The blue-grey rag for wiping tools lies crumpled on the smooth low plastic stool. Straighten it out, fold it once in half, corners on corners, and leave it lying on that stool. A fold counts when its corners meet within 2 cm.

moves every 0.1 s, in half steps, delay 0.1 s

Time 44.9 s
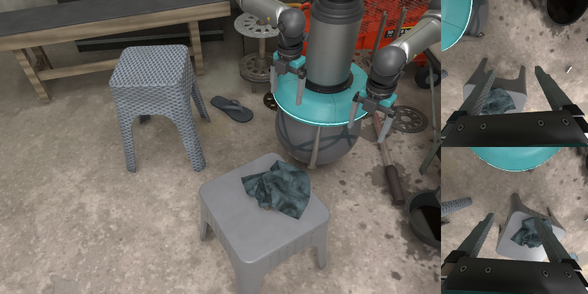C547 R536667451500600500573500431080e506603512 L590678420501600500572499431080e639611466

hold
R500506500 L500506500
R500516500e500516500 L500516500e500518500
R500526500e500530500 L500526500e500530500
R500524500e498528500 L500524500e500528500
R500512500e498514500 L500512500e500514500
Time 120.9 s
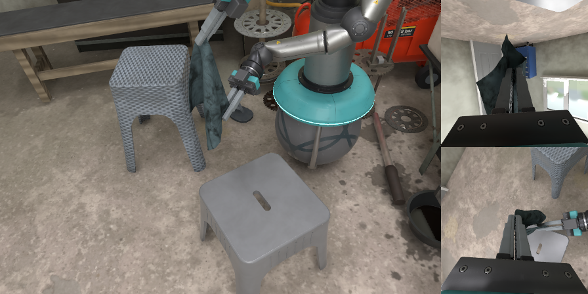C547 R479602427442581507567544560002e489542484 L489660423448532421584500445007e582616461

L500500500500500500495
hold
hold
hold
hold
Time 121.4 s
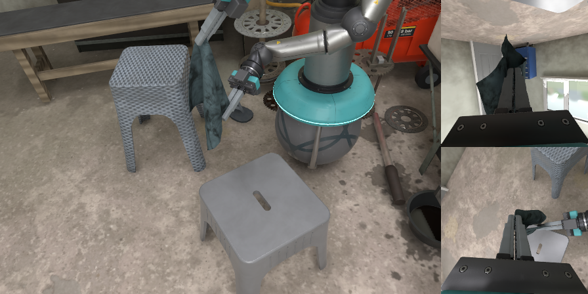C547 R479602427442581507567544560002e489542484 L489660423448533421584500445002e582616461

hold
hold
L500500500500500500510
L500500500500500500506
hold
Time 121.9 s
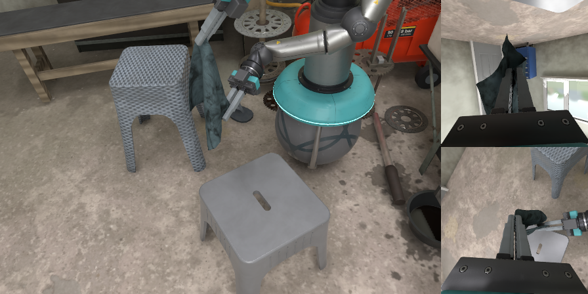C547 R479602427442581507567544560002e489542484 L489660423448533421584500445006e582616461

L503498503
L506494508
L509492512
L510492517
L511494515
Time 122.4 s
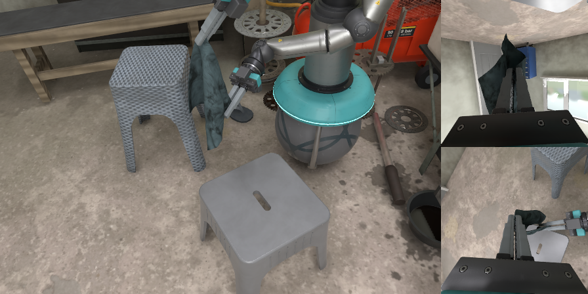C547 R479602427442581507567544560002e489542484 L491659426448533421584500445006e584617462

L508494510
L503496505
hold
hold
hold
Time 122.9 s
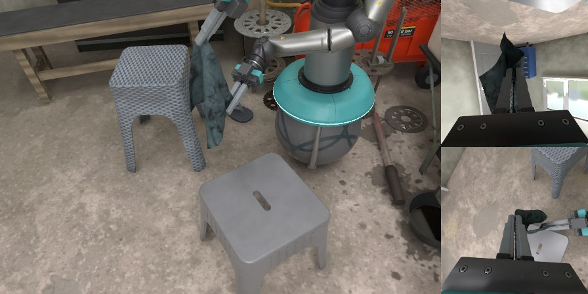C547 R479602427442581507567544560002e489542484 L492658427448533421584500445006e586618463

hold
hold
hold
hold
hold
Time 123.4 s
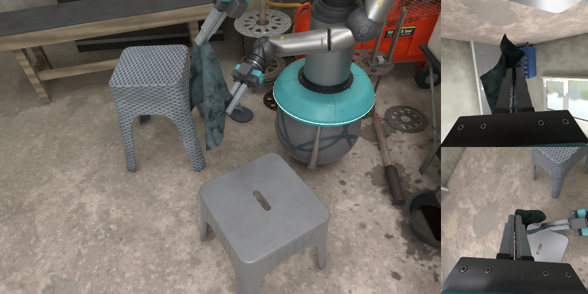C547 R479602427442581507567544560002e489542484 L492658427448533421584500445006e586618463

hold
hold
hold
hold
hold
hold
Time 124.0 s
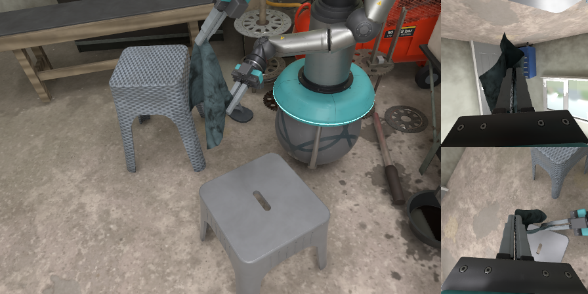C547 R479602427442581507567544560002e489542484 L492658427448533421584500445006e586618463

L500500500500500500509
hold
hold
hold
hold
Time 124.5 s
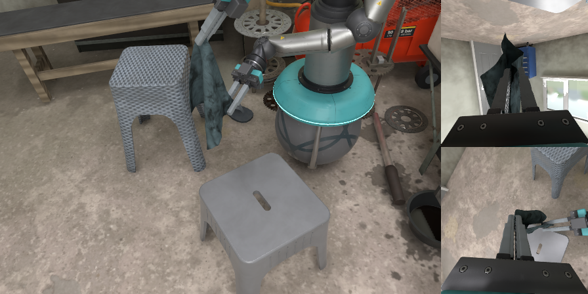C547 R479602427442581507567544560002e489542484 L492658427448533421584500445015e586618463

hold
hold
hold
hold
hold
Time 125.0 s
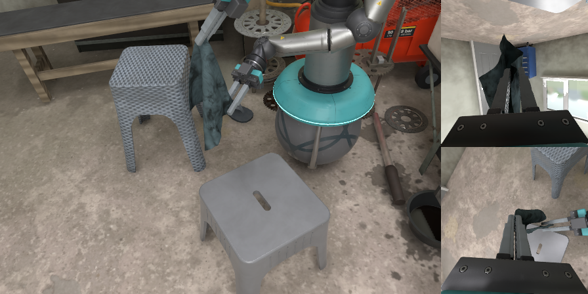C547 R479602427442581507567544560002e489542484 L492658427448533421584500445015e586618463

hold
hold
hold
hold
hold
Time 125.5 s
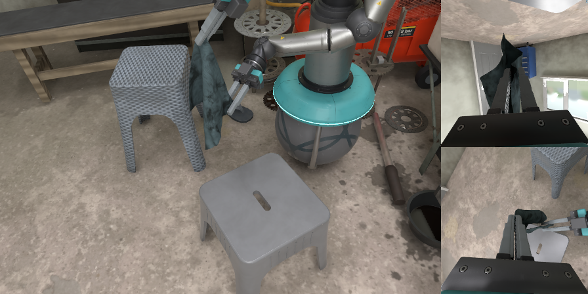C547 R479602427442581507567544560002e489542484 L492658427448533421584500445015e586618463

hold
hold
hold
hold
hold
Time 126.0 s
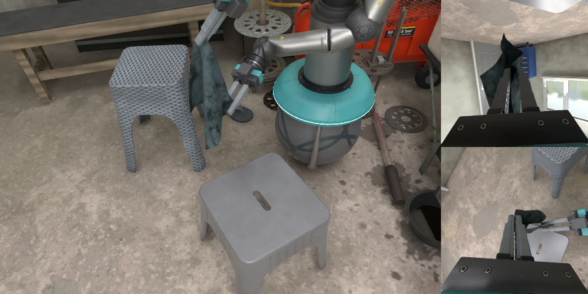C547 R479602427442581507567544560002e489542484 L492658427448533421584500445015e586618463

hold
L505498505500500500503
L507496512
L511494515
L509494512
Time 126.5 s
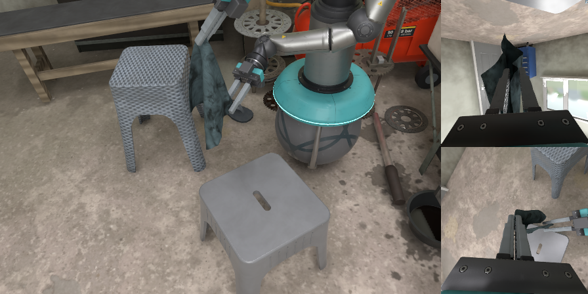C547 R479602427442581507567544560002e489542484 L493657429448533421584500445018e587618463

L506496508
hold
hold
L500500500500500500491
L500500500500500500491
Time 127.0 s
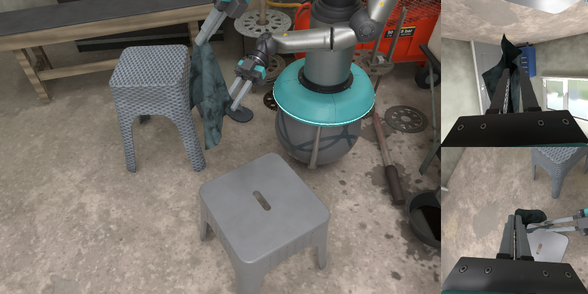C547 R479602427442581507567544560002e489542484 L494657430448533421584500445015e588619464

L500500500500500500492
hold
hold
L500500500500500500495
hold
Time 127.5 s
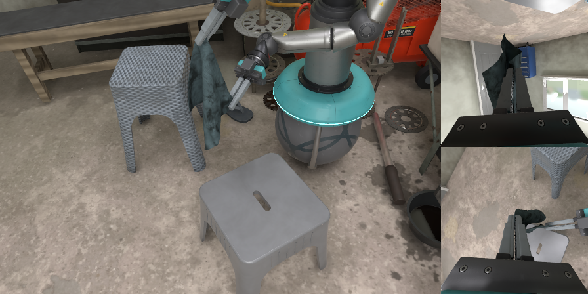C547 R479602427442581507567544560002e489542484 L494656430448533421584500445002e588619464

hold
hold
R504500501498500500500 L505502495499504496500
R507502504496500499500 L515502489498508491500
R514506510495500497500 L529500480495514485500
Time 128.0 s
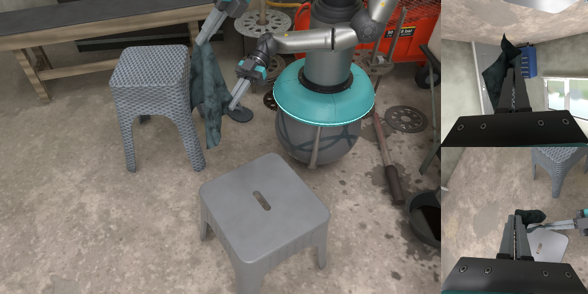C547 R480602427442581505567544559002e489542485 L495657429447534422582497443002e590619462

R522508513493500494500 L539500474493520478500
R525510514491498494500 L546500470490522473500
R528512513489498493500e486498517 L549500468490524471500e563492443
R530514513490498491500 L551500469490524471500e562486439
R532514514490498491500 L551500467490524473500
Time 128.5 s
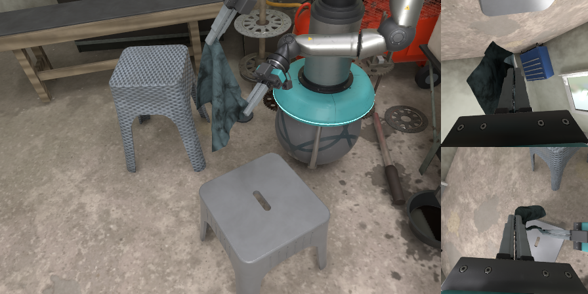C547 R487605430446584497569545557002e485542489 L507657421441542431565474429002e607618449

R534516514489498493500 L551500467492524473500
R534516512491498494500 L551500467492524471500
R536518513491498494500 L555500466490524471500
R536518513490498491500 L555498466490524471500
R540520512489498493500 L557496466492524471500
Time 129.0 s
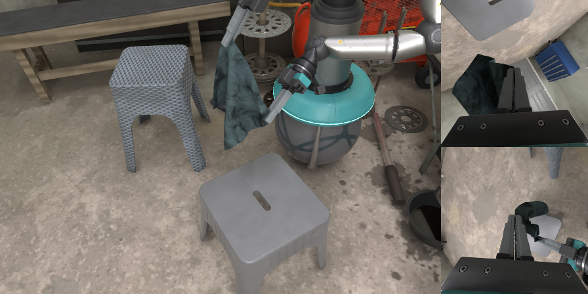C547 R496609434452587488570546554002e483546492 L522656413439552440539454420002e622610434

R543522510489498493500 L557494466492524471500e547446441
R547522509489498493500 L559494467490524473500e546440445
R547524509490498491500 L559494467490524471500
R547526509491498494500 L559492467492524471500
R547528509491498494500 L557492468492524471500
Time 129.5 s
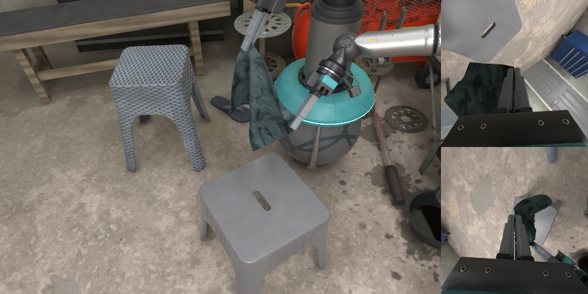C547 R508615436458588479572547551002e483551492 L537654404442564449507442419002e634595420

R548530507489498493500 L556494470490524471500
R546532507489498493500 L554494470490524471500
R546534505489498493500 L552494469492524471500
R548536505490498491500 L552496471492524471500
R546538505489498493500 L552496473492524473500
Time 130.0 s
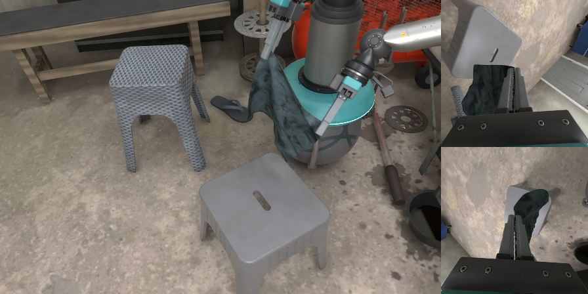C547 R521624438464588470574547548002e486559489 L552652396450574456474438426002e642580414

R544540504489498493500e517532488 L549496475492524473500
R542544506489498493500e517532490 L543498475490524471500
R538548505489498493500 L534500477490524471500
R532554505489498493500 L527502480490524471500
R525558506491498494500 L520504484490524471500
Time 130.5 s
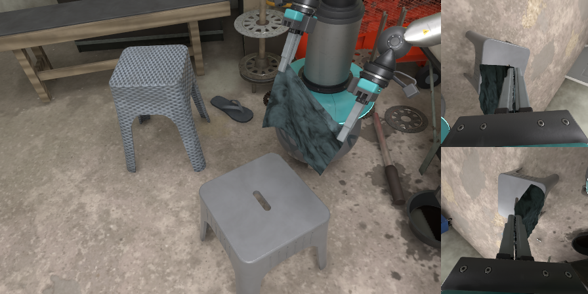C547 R532637439469586460576548545002e490569488 L563652389461583459443444440002e645571412

R519560505491498494500 L513510487492522473500
R516558504491498494500 L509516490493520476500
R509552504493498494500 L506516493494518480500
R505542503495498497500 L503514495495514485500
R503528503497500497500 L501510496496508489500
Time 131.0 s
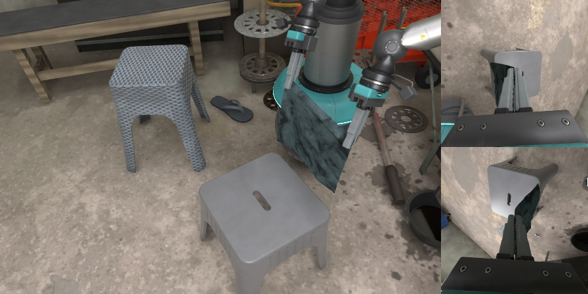C547 R535651440474585454577547543002e492579491 L565655387471587460424454454002e642572410

R501518502497500497500 L500506498497506493500
R500508500
R502502500500500500500
R500500500
hold
